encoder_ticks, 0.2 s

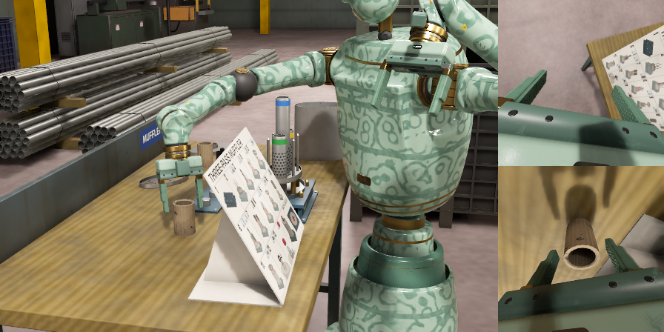R joints 97 7 -105 38 -91 81 102, 669 -84 72, 3 24 -97, -99 14 0, 78. L joints 105 83 -51 118 -147 136 -4, 443 449 388, 50 16 -85, 30 -95 0, 110. Torso joints 248. Base. Camera 1249 1307 602, -47 -84 -28, -87 49 -1
3155,2127,851,2478,1009,2970,3205,78,3242,2991,1463,3387,381,3596,2002,110,248,0,0,2048

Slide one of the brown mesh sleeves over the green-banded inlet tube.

3155,2128,851,2481,1009,2969,3207,50,3242,2991,1463,3387,381,3596,2002,110,248,0,0,2048
